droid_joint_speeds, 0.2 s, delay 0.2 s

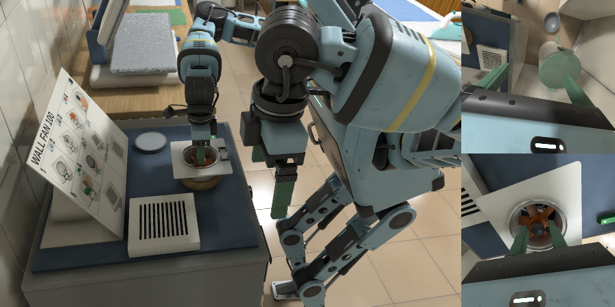R joints 127 16 -104 103 -81 77 87, 443 -22 944, 0 0 -100, -5 -100 0, 40. L joints 20 129 26 94 131 -103 19, 391 425 1250, 0 0 -100, 0 100 0, 110. Torso joints 421. Base. Camera 532 822 1630, -16 -76 -62, -98 17 4

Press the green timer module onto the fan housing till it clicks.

[0.07, 0.35, 0.13, 0.33, 0.04, 0.15, -0.92, 0.66, -0.01, 0.01, 0.01, 0.00, 0.01, 0.00, 0.00, 0.00, 0.000, 0.000, 0.000, 0.00]
